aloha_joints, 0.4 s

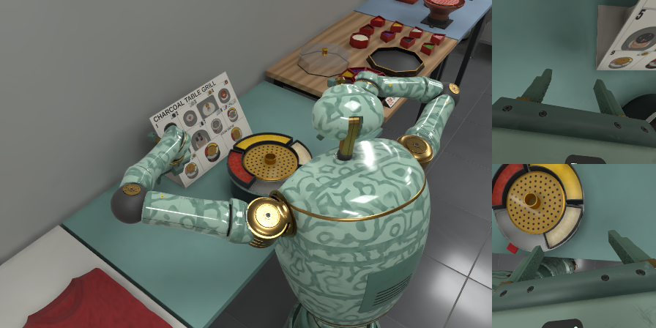R joints 112 68 -72 143 -115 96 12, 404 -194 240, 40 29 -87, 59 -81 0, 110. L joints 127 62 -116 114 -126 83 41, 547 320 139, 39 6 -92, 17 -99 1, 72. Torso joints 235. Base. Camera -487 624 1130, 64 -37 -67, -50 -87 0
[2.208, 1.083, -2.027, 1.994, -2.200, 1.441, 0.708, 0.65, 1.954, 1.191, -1.258, 2.493, -2.007, 1.681, 0.205, 1.00, 0.235, 0.000, 0.000, 0.000]

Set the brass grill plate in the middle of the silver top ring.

[2.209, 1.082, -2.027, 1.994, -2.201, 1.442, 0.708, 0.65, 1.944, 1.243, -1.254, 2.502, -1.989, 1.674, 0.164, 1.00, 0.235, 0.000, 0.000, 0.000]
